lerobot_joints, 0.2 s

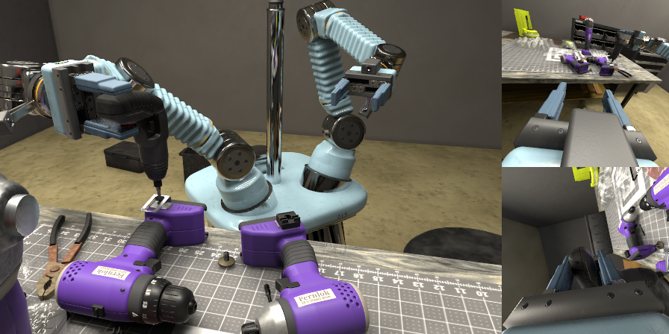R joints -83 -27 -104 61 -140 -62 11, 512 -576 221, 90 43 -1, -2 3 -100, 46. L joints -115 36 -100 122 109 54 -107, 431 -110 153, 49 -85 -16, -86 -50 0, 70. Torso joints 250. Camera 1037 -686 366, -80 45 -40, 49 87 -1
{"right_j1.pos": -83.0, "right_j2.pos": -27.2, "right_j3.pos": -103.7, "right_j4.pos": 61.2, "right_j5.pos": -139.9, "right_j6.pos": -62.1, "right_j7.pos": 11.2, "right_grip.pos": 49, "left_j1.pos": -114.6, "left_j2.pos": 36.1, "left_j3.pos": -100.3, "left_j4.pos": 121.5, "left_j5.pos": 109.1, "left_j6.pos": 54.5, "left_j7.pos": -106.8, "left_grip.pos": 75, "t1.pos": 249.6}

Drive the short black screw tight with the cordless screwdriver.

{"right_j1.pos": -82.9, "right_j2.pos": -27.0, "right_j3.pos": -104.0, "right_j4.pos": 61.1, "right_j5.pos": -140.2, "right_j6.pos": -62.2, "right_j7.pos": 11.5, "right_grip.pos": 38, "left_j1.pos": -114.6, "left_j2.pos": 36.1, "left_j3.pos": -100.3, "left_j4.pos": 121.5, "left_j5.pos": 109.1, "left_j6.pos": 54.5, "left_j7.pos": -106.8, "left_grip.pos": 75, "t1.pos": 249.5}
